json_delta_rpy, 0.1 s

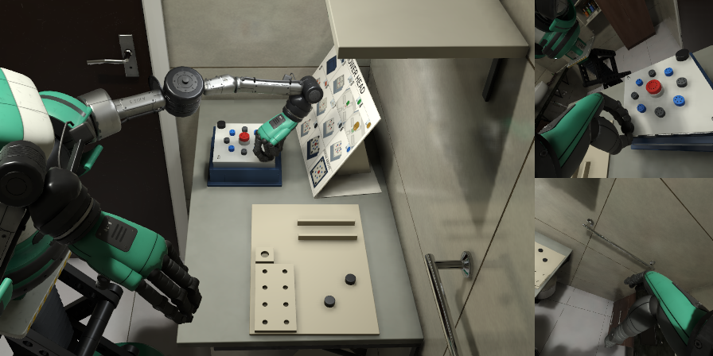R 439 -272 547, 0 0 -100, 100 0 0, 96, tips 15 -12 123, 21 106 124, 4 106 125, -13 107 122, -28 104 102. L 447 522 93, -1 0 -100, 82 57 0, 18, tips 13 -29 124, 24 -62 125, 7 -63 126, -10 -43 56, -22 -42 51. Base. Camera 665 -671 1154, -13 71 -69, 98 19 1

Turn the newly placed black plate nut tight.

{"left": {"position": {"x": 0.0, "y": -0.1, "z": 0.6}, "rotation": {"roll": 0.0, "pitch": 0.0, "yaw": 8.0}, "grip": 0.21, "index": {"index_x": 0.6, "index_y": -1.4, "index_z": -0.2}, "middle": {"middle_x": -0.3, "middle_y": -1.0, "middle_z": -0.1}}}
